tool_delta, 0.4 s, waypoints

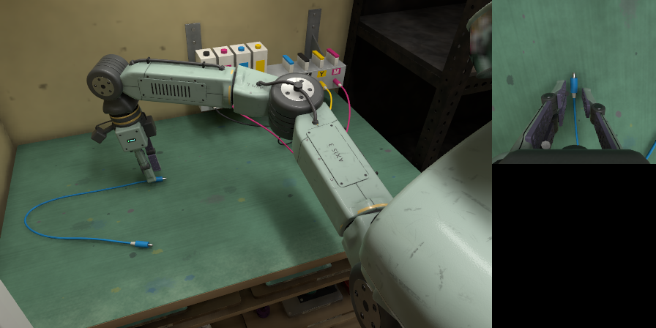R -225 591 696, 16 99 3, 18 0 -98, 25. Base. Camera 628, 0 63 77, 100 0 0

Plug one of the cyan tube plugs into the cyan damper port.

R497500519500500499475 B500500500
